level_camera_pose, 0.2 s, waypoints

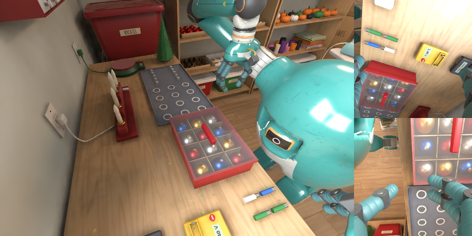R 177 313 490, -1 100 0, -95 -1 -31, 40, tips 0 -29 145, 12 28 147, -12 28 147. L 190 313 62, -16 97 21, -80 -1 -60, 126, tips 0 75 145, 12 -74 147, -12 -74 147. Base. Camera 534, -2 69 72, 100 4 0
R544578373499600500405499469040t500500500i500500500m500500500 L548578266484597521420499440126t500500500i500500500m500500500 B500500500

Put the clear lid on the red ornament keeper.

done
